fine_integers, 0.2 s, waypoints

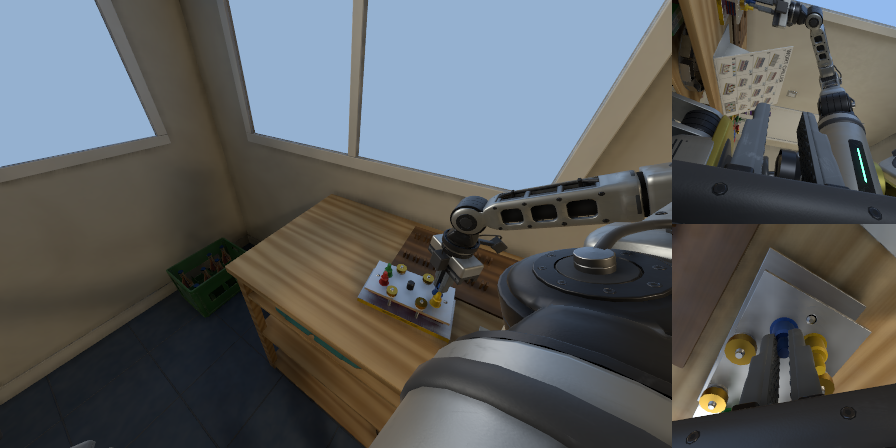R 199 -490 879, 0 0 -100, -88 48 0, 10. L 302 103 1001, -32 -95 0, -1 0 100, 25. Base. Camera 105 -57 1327, 60 -54 -59, -67 -75 0
19905,-49018,87925,-16071,26987,-83,987,30159,10321,100097,15525,-2588,-2457,2475,0,0,0

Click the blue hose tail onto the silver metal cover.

19842,-49095,86625,-16082,27003,-31,0,30193,10177,100119,15540,-2582,-2466,2475,-12,-1,3
